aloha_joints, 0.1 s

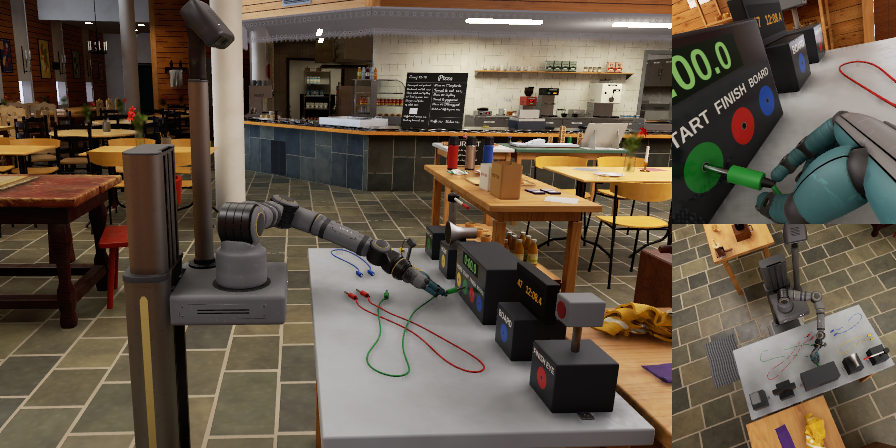R joints -75 92 -70 95 22 19 151, 611 67 31, 86 1 -50, 0 -100 -1, 5, tips 13 26 104, 13 52 106, 5 36 63. Torso joints 522. Base. Camera 207 -1450 588, 6 97 -23, 100 -6 2
[-1.314, 1.613, -1.227, 1.658, 0.388, 0.334, 2.628, 0.07, 0.013, 0.026, 0.104, 0.013, 0.052, 0.106, 0.005, 0.036, 0.063, 0.522, 0.000, 0.000, 0.000]

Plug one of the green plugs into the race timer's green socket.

[-1.317, 1.617, -1.228, 1.660, 0.388, 0.332, 2.631, 0.01, 0.013, 0.029, 0.104, 0.014, 0.047, 0.106, 0.005, 0.036, 0.062, 0.522, 0.000, 0.000, 0.000]
